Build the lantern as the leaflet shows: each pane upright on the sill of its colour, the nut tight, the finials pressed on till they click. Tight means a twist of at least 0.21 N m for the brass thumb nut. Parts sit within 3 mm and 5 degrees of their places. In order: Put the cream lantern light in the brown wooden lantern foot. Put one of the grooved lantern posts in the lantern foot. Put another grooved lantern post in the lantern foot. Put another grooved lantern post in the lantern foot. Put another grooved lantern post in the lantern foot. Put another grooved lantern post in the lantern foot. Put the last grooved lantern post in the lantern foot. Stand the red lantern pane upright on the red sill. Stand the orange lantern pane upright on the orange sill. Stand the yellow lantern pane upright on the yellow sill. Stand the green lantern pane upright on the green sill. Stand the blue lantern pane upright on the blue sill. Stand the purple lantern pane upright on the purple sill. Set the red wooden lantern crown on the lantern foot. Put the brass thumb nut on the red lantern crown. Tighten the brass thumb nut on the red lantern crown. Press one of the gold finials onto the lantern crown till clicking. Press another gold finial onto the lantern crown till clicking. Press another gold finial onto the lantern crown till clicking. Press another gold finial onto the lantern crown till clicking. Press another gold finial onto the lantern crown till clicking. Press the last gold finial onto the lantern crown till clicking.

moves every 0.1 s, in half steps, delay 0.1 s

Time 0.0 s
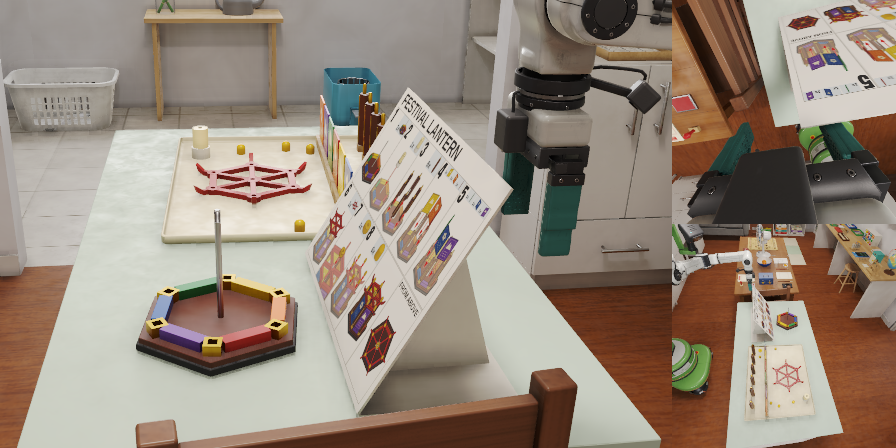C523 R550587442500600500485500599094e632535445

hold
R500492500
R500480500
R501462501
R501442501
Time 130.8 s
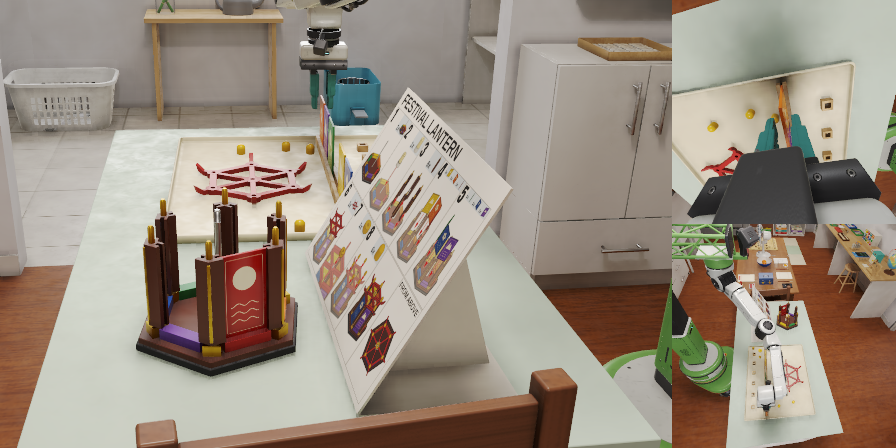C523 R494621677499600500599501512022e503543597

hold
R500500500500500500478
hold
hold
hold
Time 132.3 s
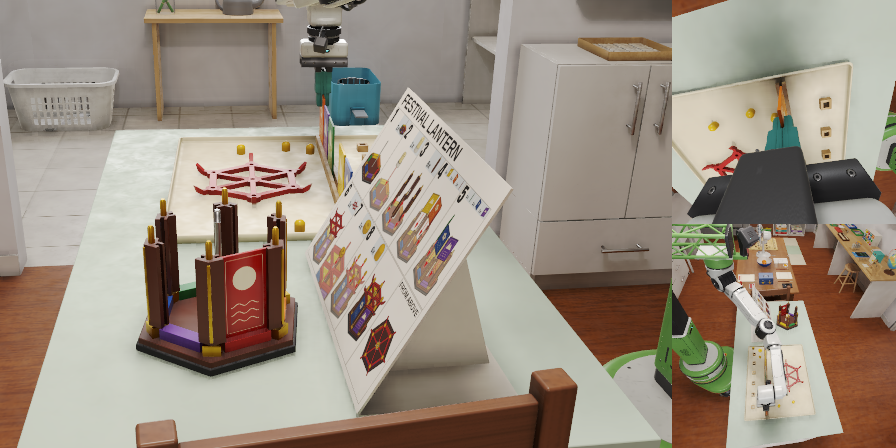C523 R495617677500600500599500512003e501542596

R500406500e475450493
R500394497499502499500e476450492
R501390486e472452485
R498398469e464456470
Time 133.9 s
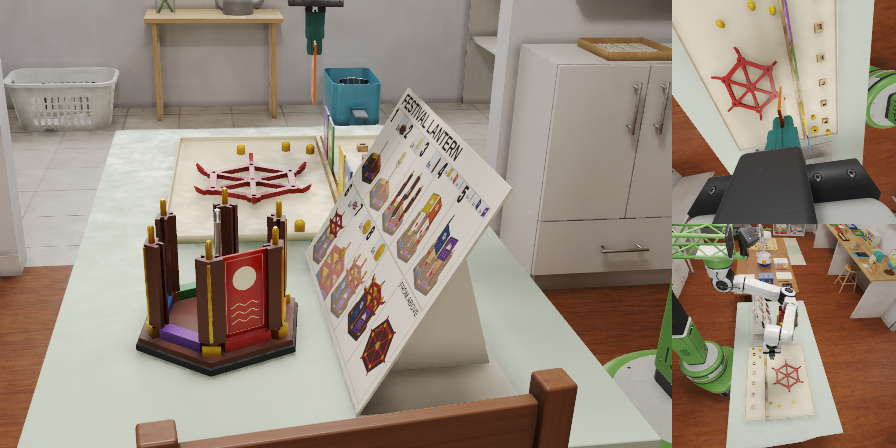C523 R491580616499600501600501508003e474531536

R494496388499502499500e517498386
R494496388e520468383
R493496387e530468382
R493496387499502499500e542480380
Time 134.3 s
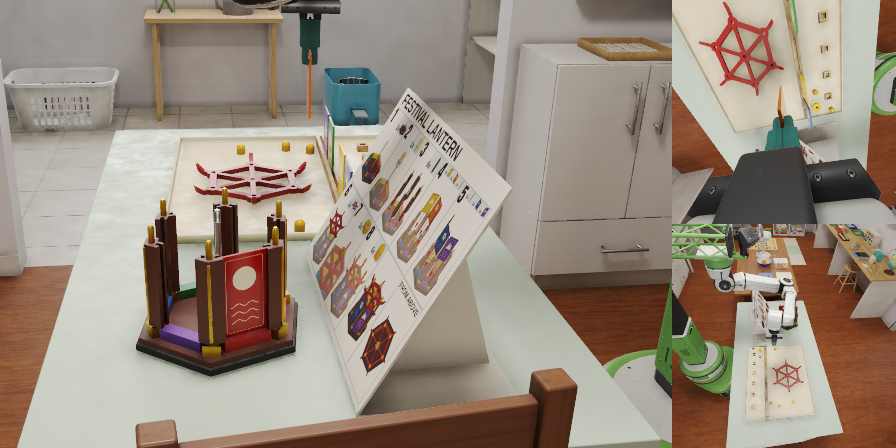C523 R489579592499600500600501506003e477529511

R494496388
R494496388
R494496388500502500500
R494496388
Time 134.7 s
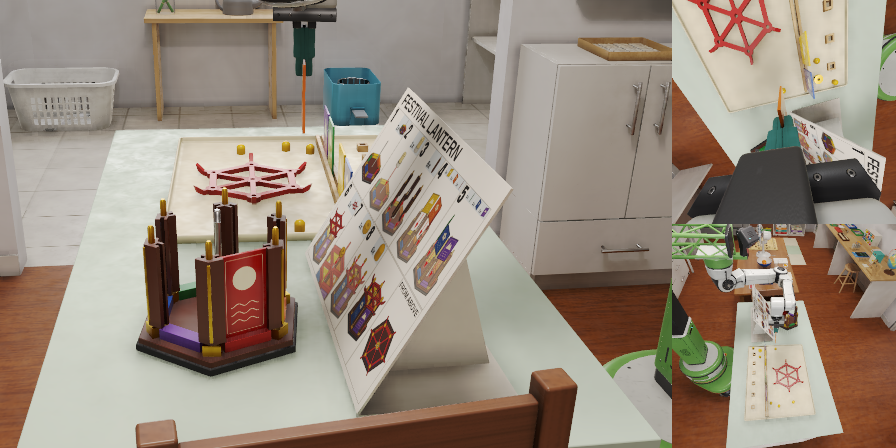C523 R488578568500600500600500505003e489526485

R493494389e587484403
R493494389
R492494388499502499500
R494496388
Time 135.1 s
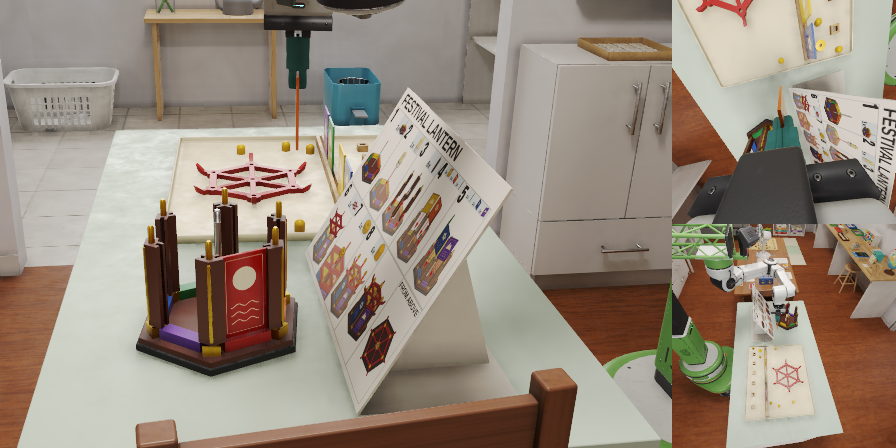C523 R486577544500600500600500505003e508524464

R494496388499502501500
R494494388
R492494388
R493496389499502499500
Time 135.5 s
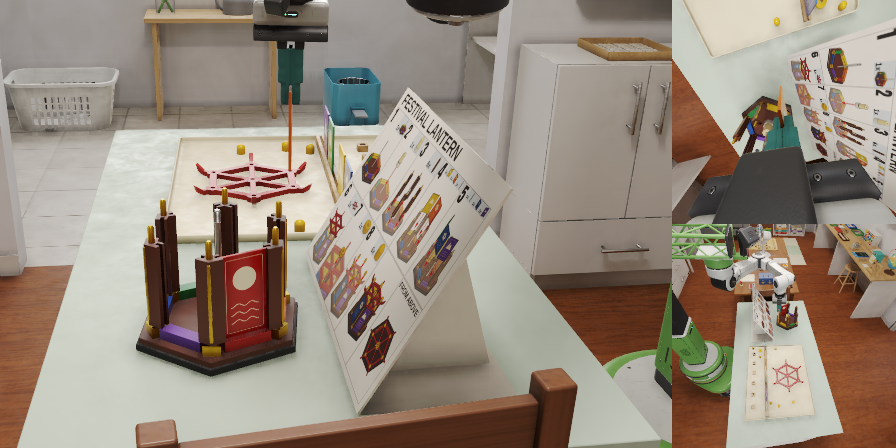C523 R485576520500600500600500503003e530523451

R493496389e580504478
R494500391500502500500e574514486
R497516408e561522492
R497532432e541518497
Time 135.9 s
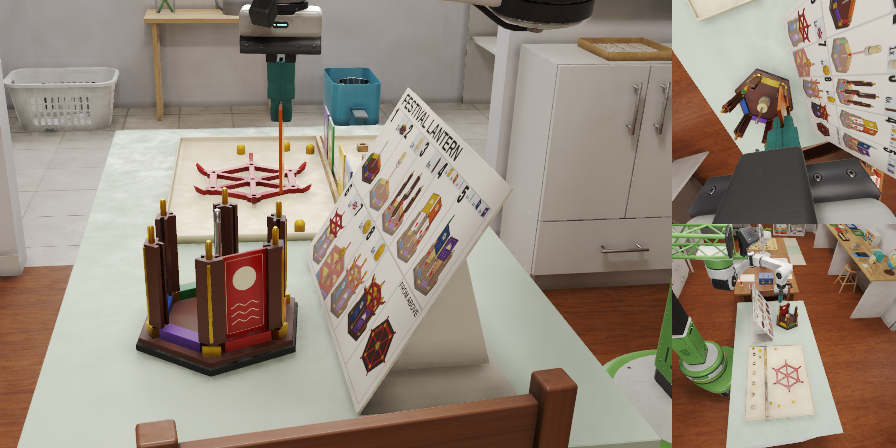C523 R483576496500600500600500502003e548524445

R497542465
R499538487
R499522499
hold
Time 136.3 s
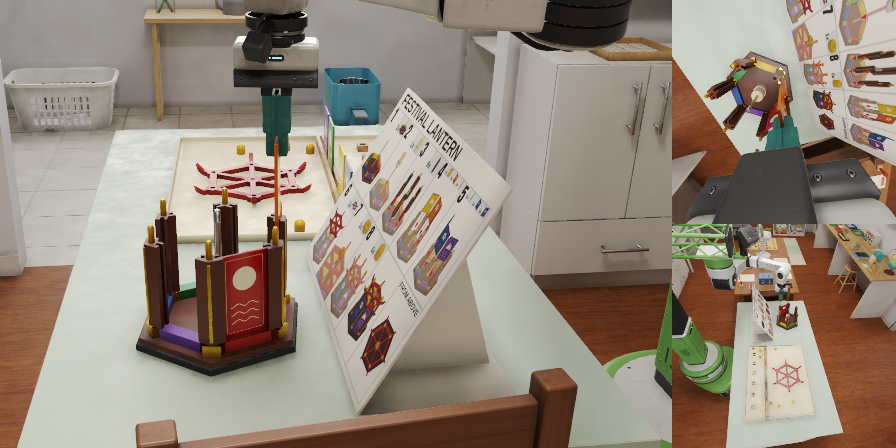C523 R482583486500600500600500501003e554528445

hold
hold
R500506503
R500512503
R500514503
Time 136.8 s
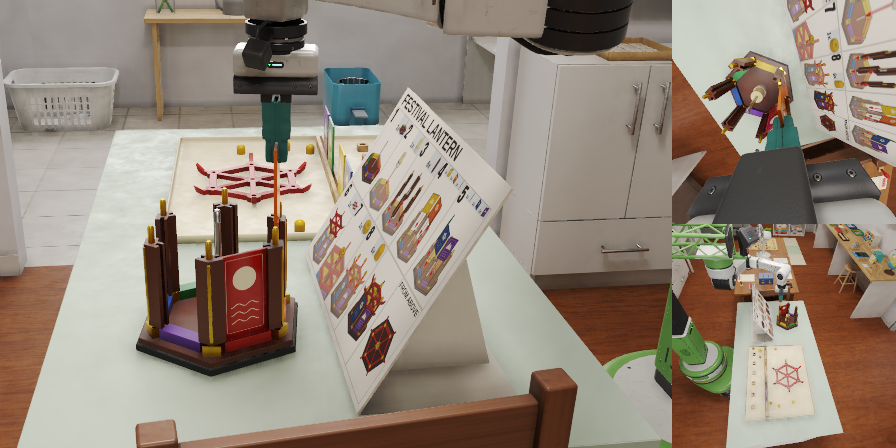C523 R482585486500600500600500502003e554529445

R501512501
hold
R500502500
hold
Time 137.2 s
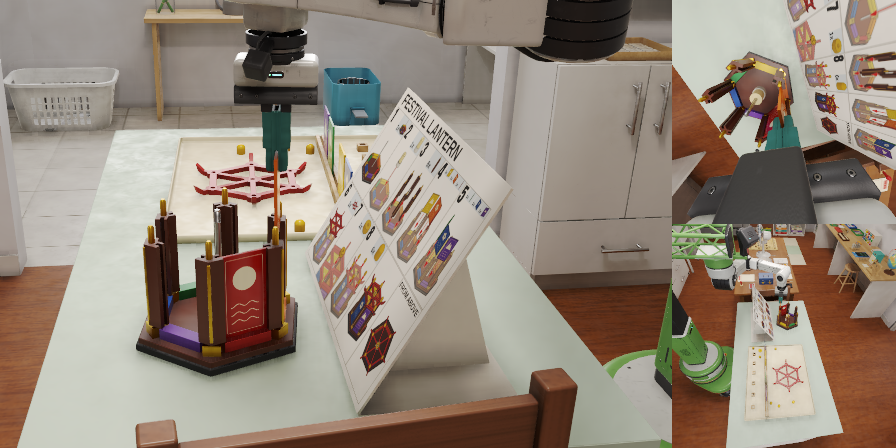C523 R482587487500600500600500502003e554531446

hold
R500514500
R500532500
R500550500
R500562500
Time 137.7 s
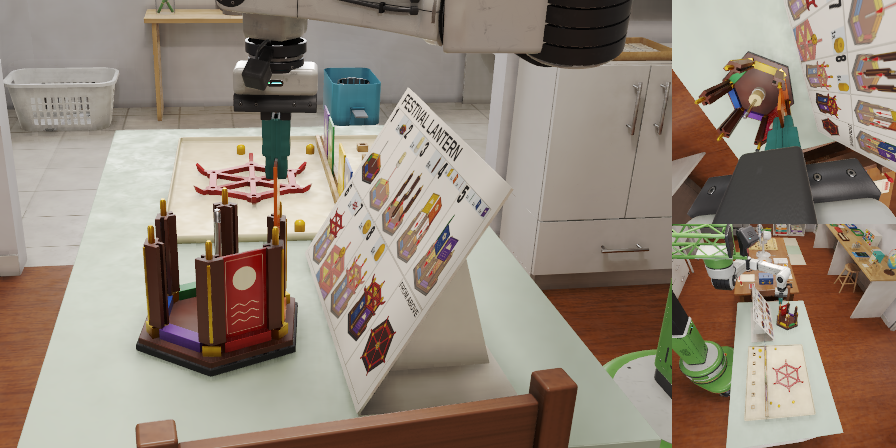C523 R482591487500600500600500501003e554533446

R501568501
R500566500
R501560499e502524509
R500550500
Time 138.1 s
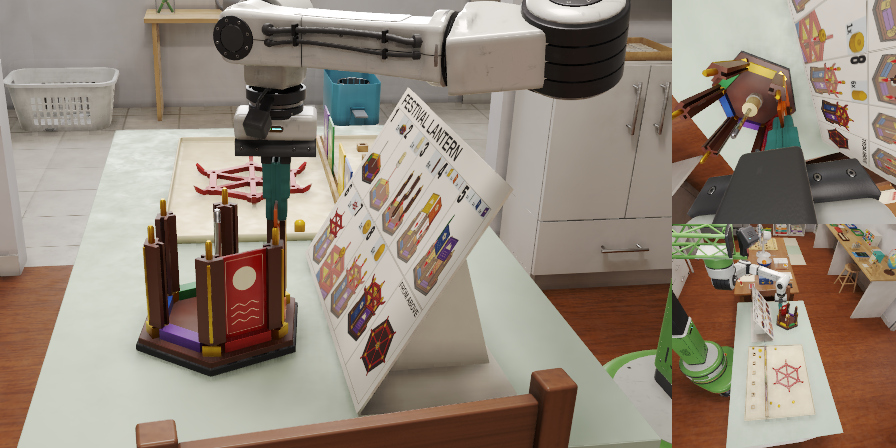C523 R482605487500600500600500501003e555540448

R500536500
R500522500
R501510501
hold
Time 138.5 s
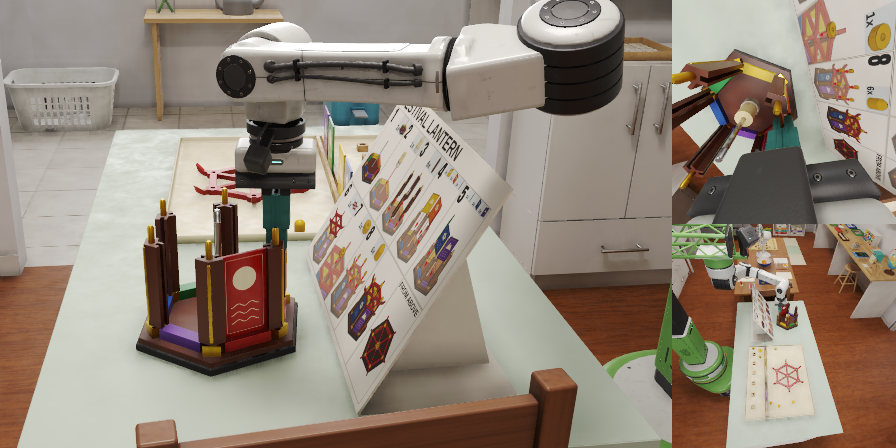C523 R482614486500600500600500502003e556544450

hold
R500500500500500500519
hold
hold
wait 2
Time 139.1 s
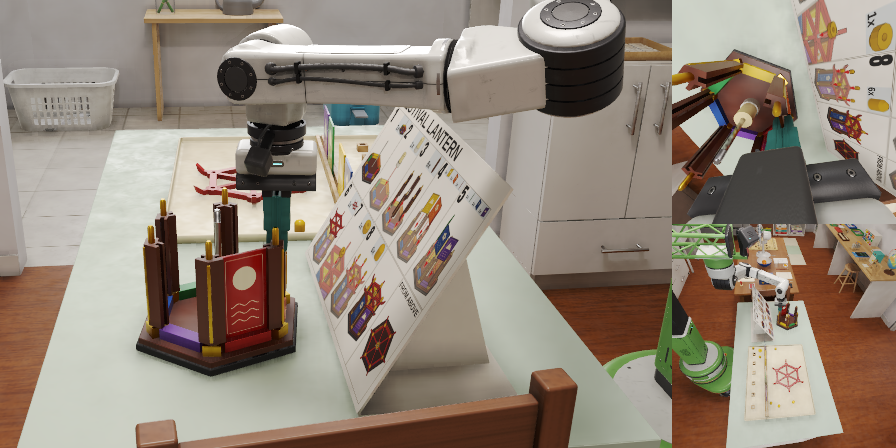C523 R482614486500600500600500502011e556544450

hold
hold
hold
hold
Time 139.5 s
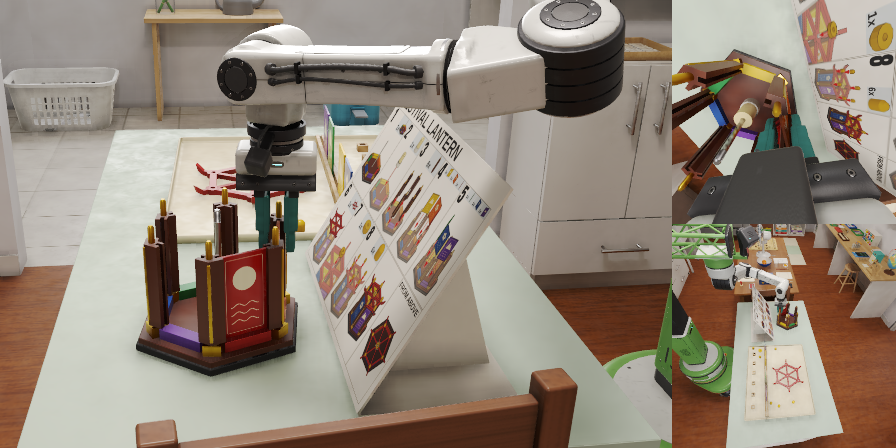C523 R482614486500600500600500502022e556544450

hold
R500484500
R500468500
R500448503
R502436509
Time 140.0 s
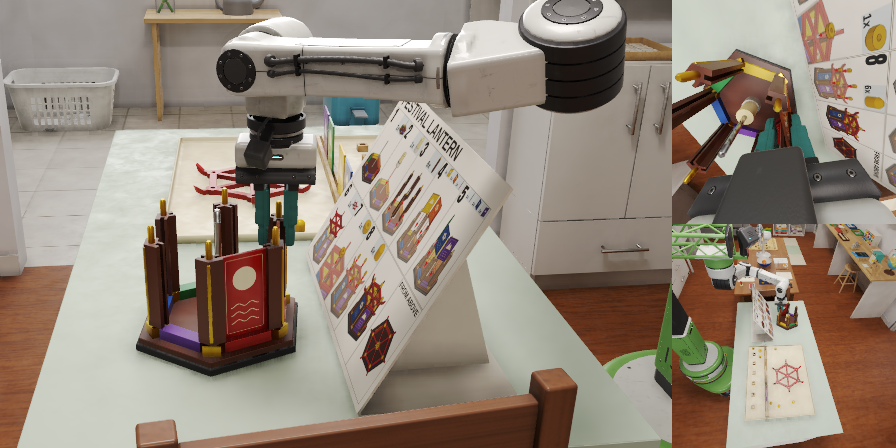C523 R482610486500600500600500502022e556542449

R506428530500498500500
R512430554
R517448577500496500500
R519472594e450498508
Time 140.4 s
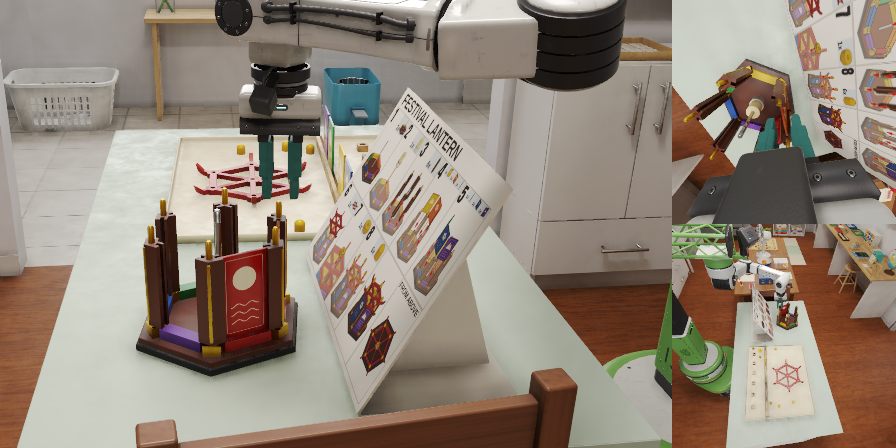C523 R484596493500600500600500502022e553537448

R521492603
R521502603500498497500
R521512603501496499500
R521516603500496500500
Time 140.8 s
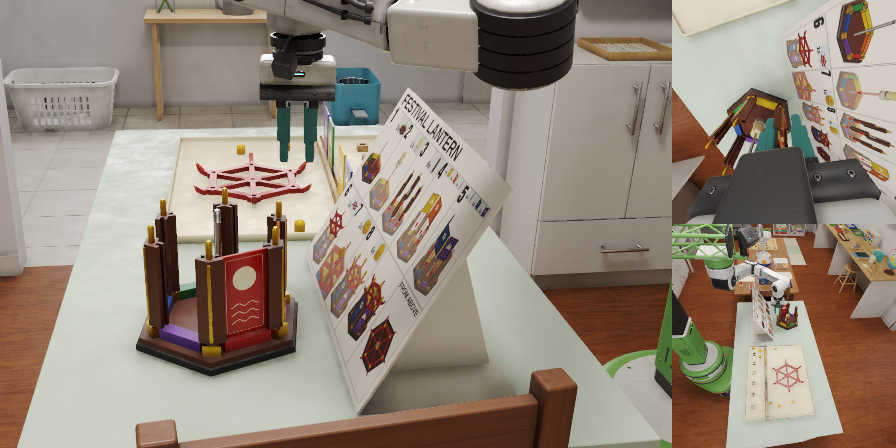C523 R488593514500600500600500505022e541539451

R521518603
R519518603500498500500e413518548
R520518601e409504552
R522518600500498500500e414516563
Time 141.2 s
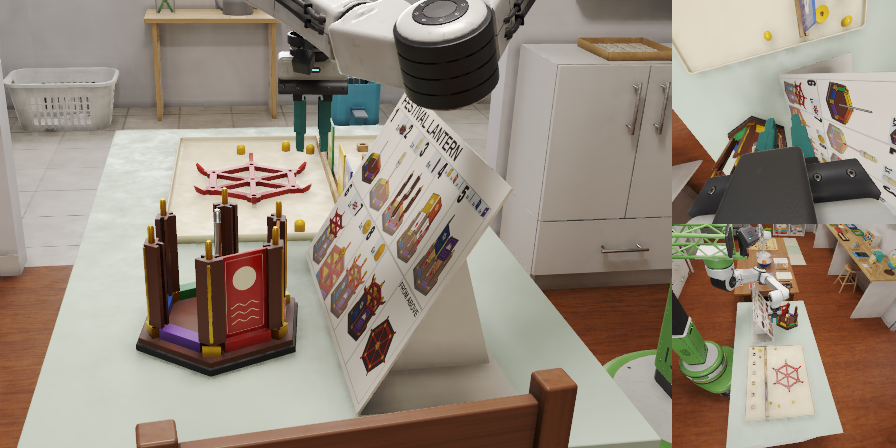C523 R492597536500600500600500507022e524545460

R521518603e421534576
R521518603501498499500e419522583
R520518601e417508587
R522518600501498501500e430516595
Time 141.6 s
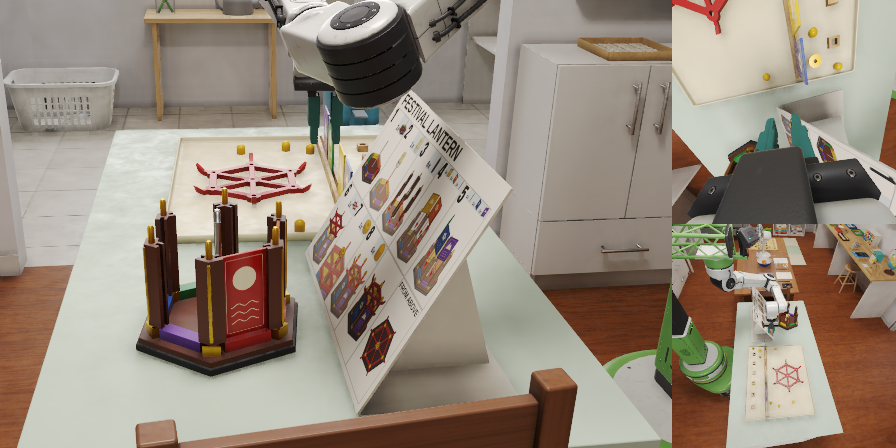C523 R497601557500600500600500508022e506550476

R520520601501496501500e445530600
R522522600
R519524594500498500500
R517524583
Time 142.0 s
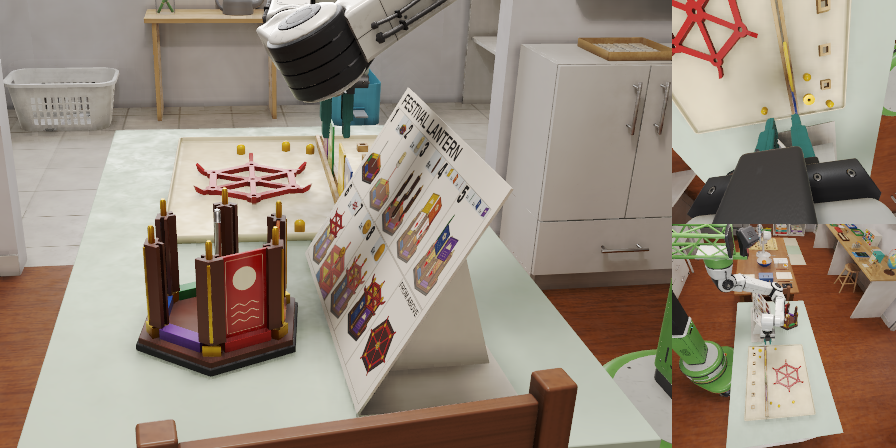C523 R501605579500600500599500510022e493555497

R512524560
R509522536501498501500
R504512516
hold
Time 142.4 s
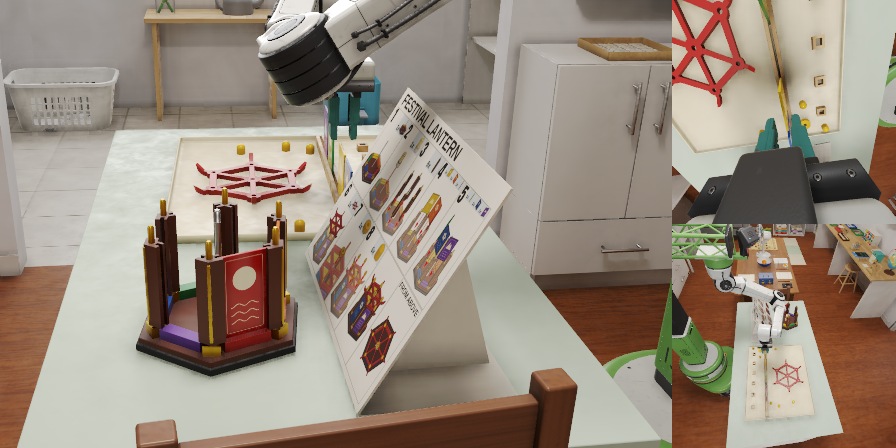C523 R504611593500600500599500512022e490560512

hold
R500508500
R499520501501500499500
R499532501
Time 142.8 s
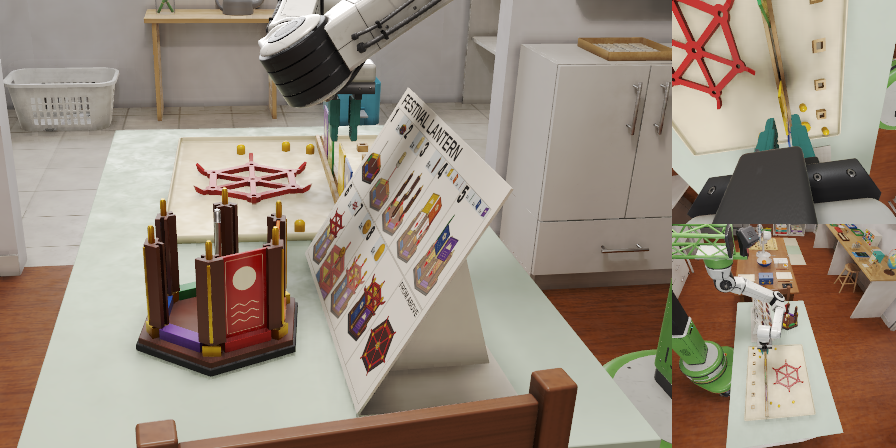C523 R504611593500600500599500512022e490560512

R499538501
R501536501
R500526500
R500512500
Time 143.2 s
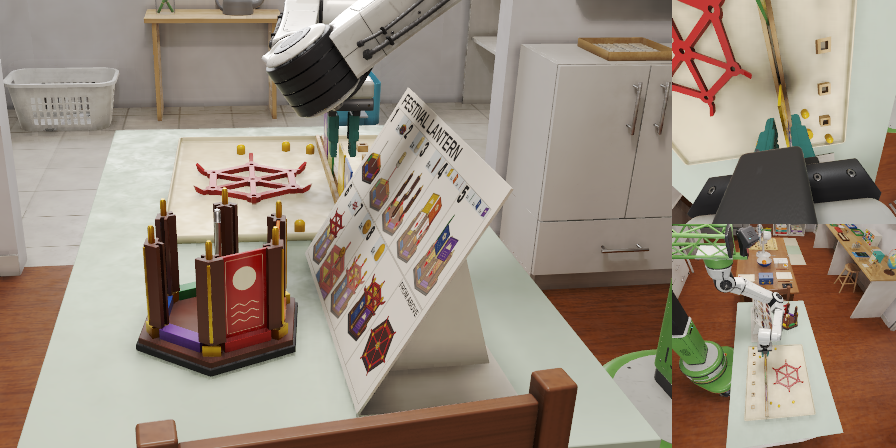C523 R504620593500600500599500512022e493564511

hold
hold
R500500500500502500478
hold
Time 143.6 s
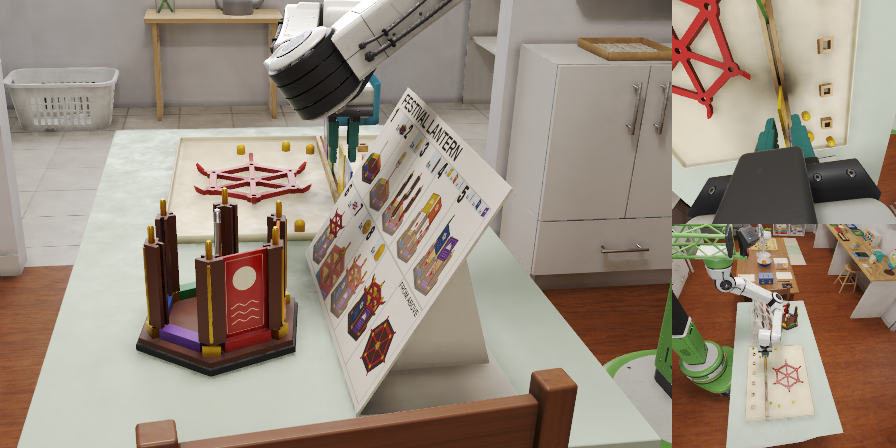C523 R504621593500600500599500512022e493564511

hold
hold
hold
hold
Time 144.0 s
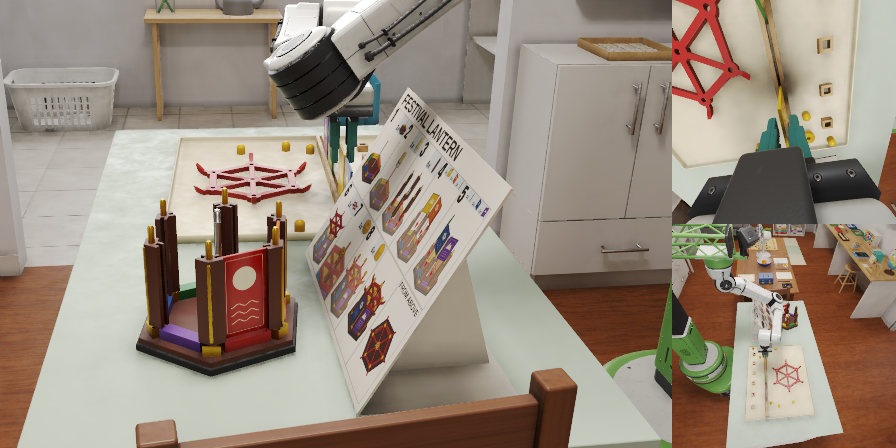C523 R504621593500600500599500511012e493564511

hold
hold
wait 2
R500482500
R497466500500498500500
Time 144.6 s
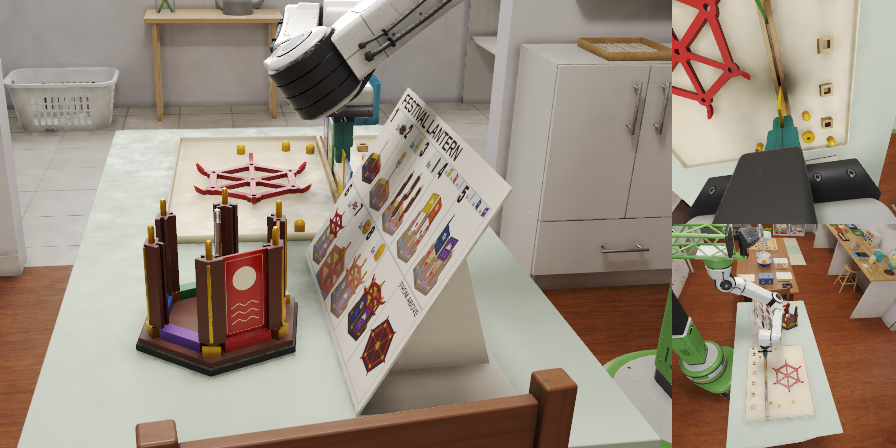C523 R504620593500600500599500511003e493563511

R482454495500494500500
R462450489500488500500e485472489
R433454480500482500500e485466478
R410464474500478500500
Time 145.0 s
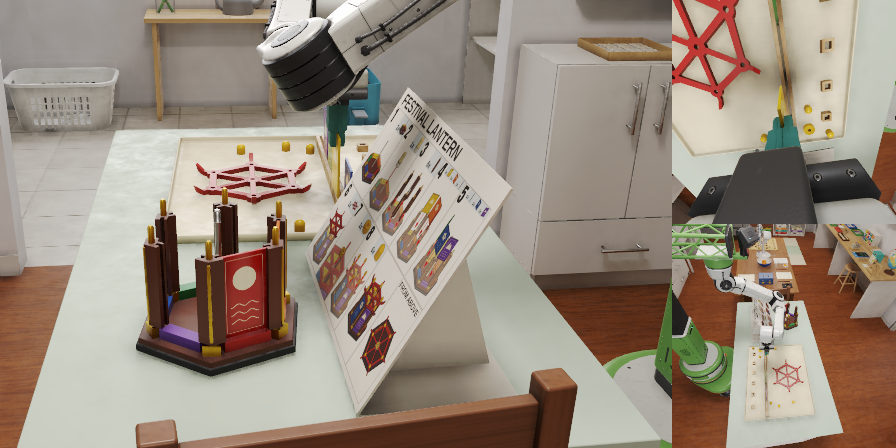C523 R498611592500600501599500517003e490558509

R401470466500476500500
R403472459499476501500
R416470444499474501500
R431466428500472500500
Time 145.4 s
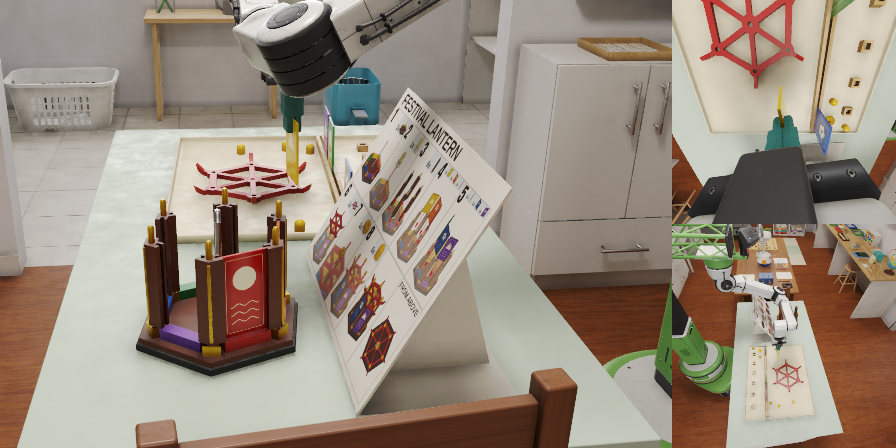C523 R480605585500600500595499532003e490554503

R450462413500474500500e523474430
R466462404500474500500e528470425
R483460399500474500500e532452416
R493462398500474500500e540452417
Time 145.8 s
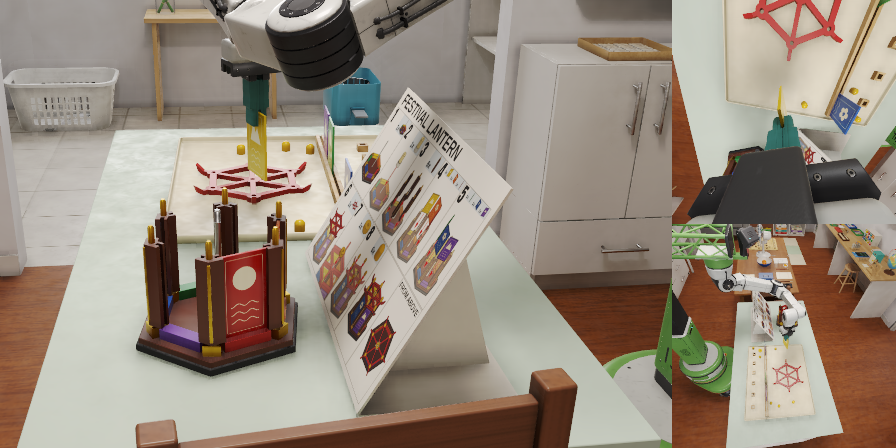C523 R468596565500600501585499553003e496546485

R500462397497476500500e551468420
R507464396499478499500e560476426
R510464396500478500500e561452422
R513464396500478500500e565446426
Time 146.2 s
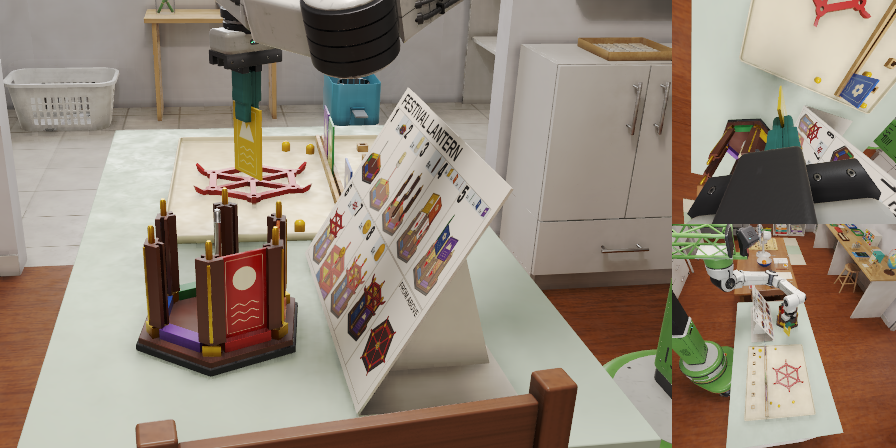C523 R468589545500600500576500565003e505541472

R514466397499478499500e570460435
R514466397499478499500
R514468394500476500500
R513474396500476500500
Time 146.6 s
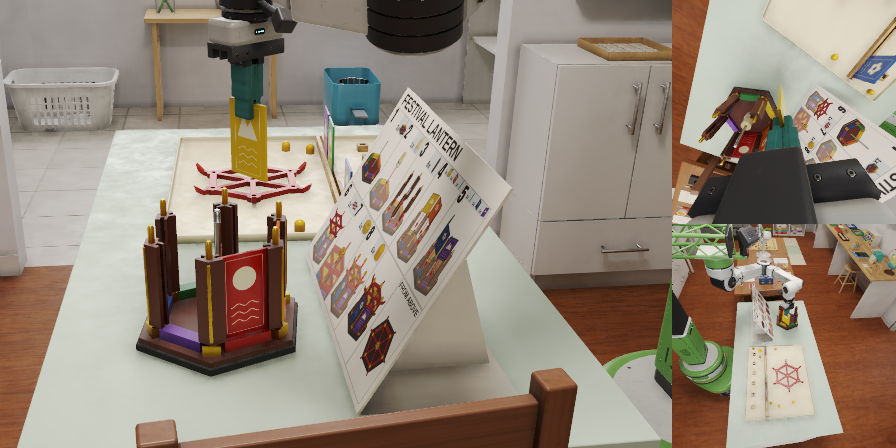C523 R470582523500600500564500577003e520532458

R512490410499478499500
R508508430499482499500
R504524461499488501500
R502532487e514510498
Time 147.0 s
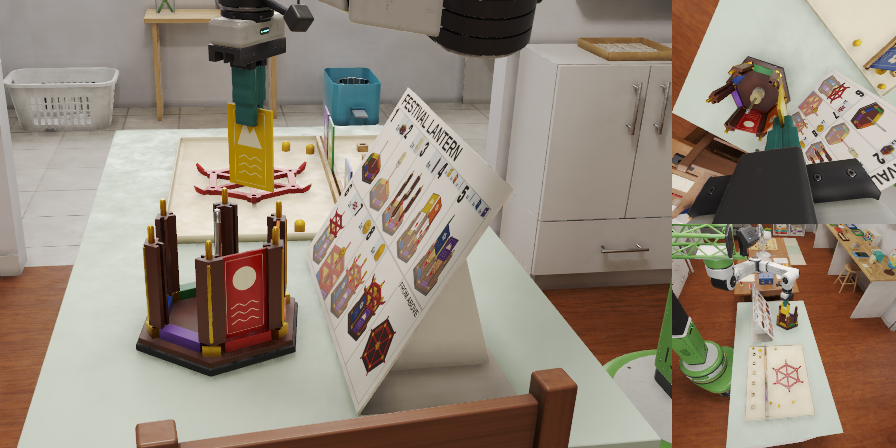C523 R473580504501600500551499586003e535531451

R500522500
hold
hold
R501500501
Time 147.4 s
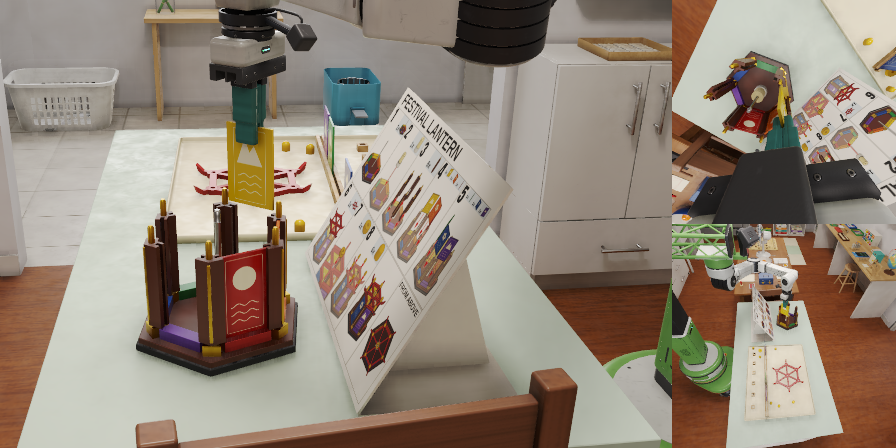C523 R473584502500600500549500587003e537533450

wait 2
R501506501
R501512501
R501514501
R500512500
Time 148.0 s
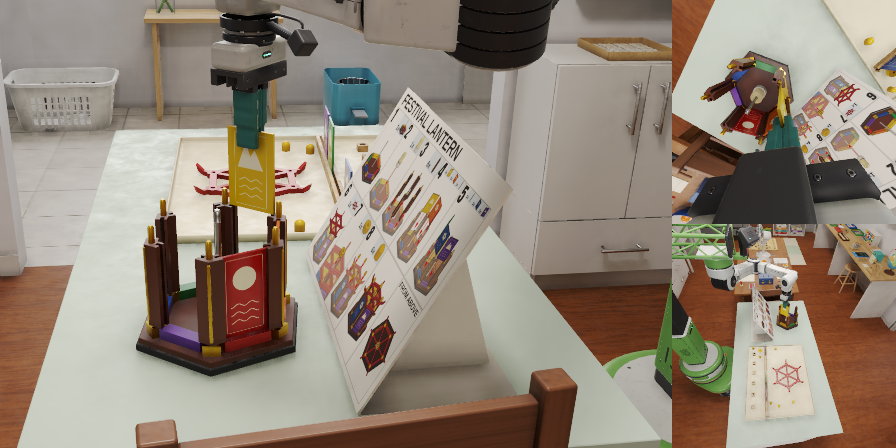C523 R473586502500600500549500587003e537534450

R500508500
hold
hold
hold
R500514500
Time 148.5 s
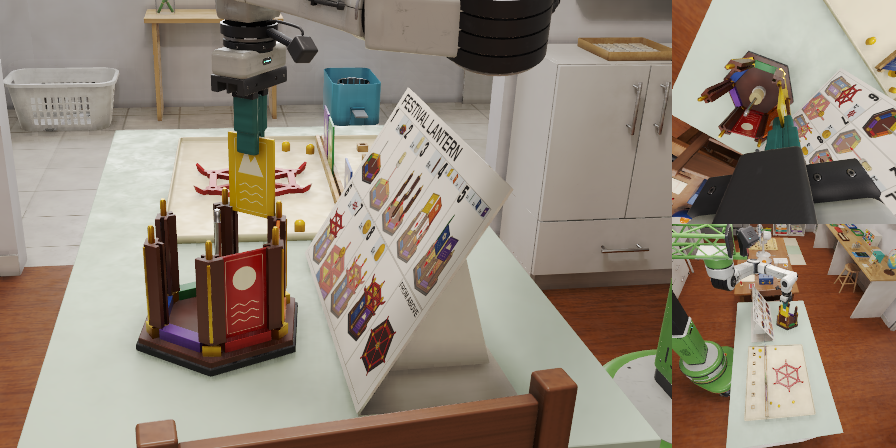C523 R473588502500600500549500587003e537535451

R500532500
R500550500
R500562500
R501568501
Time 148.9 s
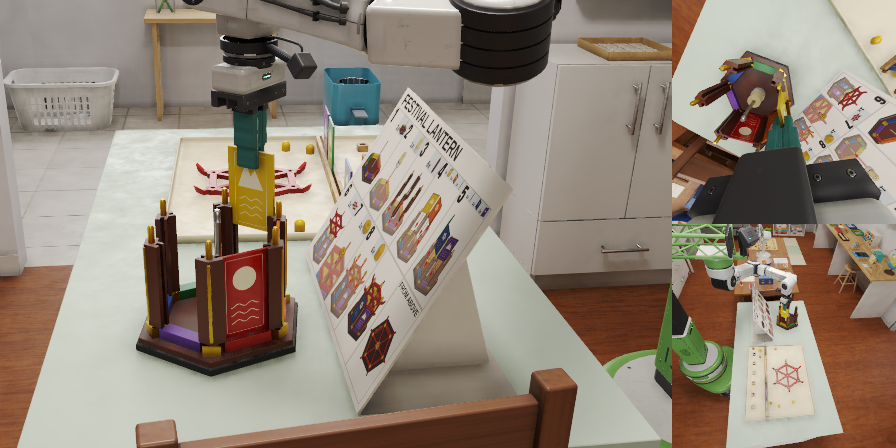C523 R473594502500600500549500587003e538538451

R501566501
R500558500e505524509
R500550500e503516506
R500536500
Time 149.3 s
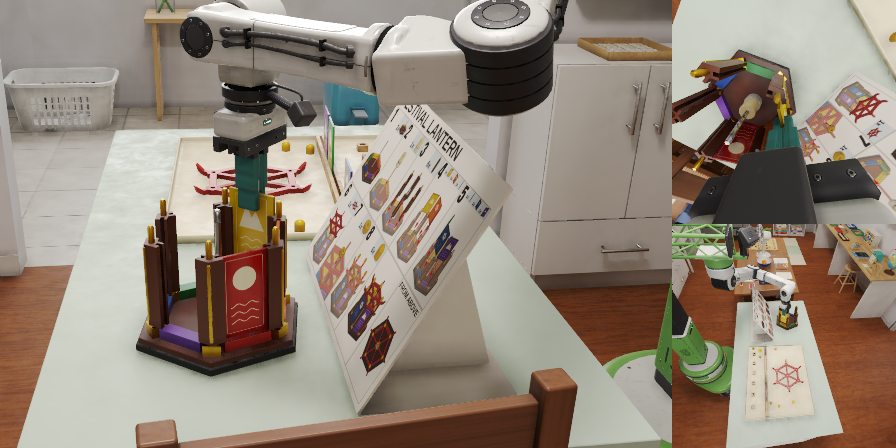C523 R473608502500600500549500587003e540546454

R500522500
R500510500
hold
hold
